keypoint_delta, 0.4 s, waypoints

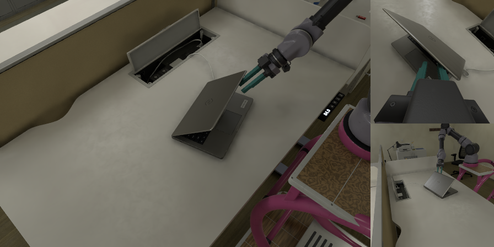R 203 798 797, -71 68 -19, -25 0 97, 26. Camera 922, -1 79 62, 100 2 0

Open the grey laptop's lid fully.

R456471464494503516504502527
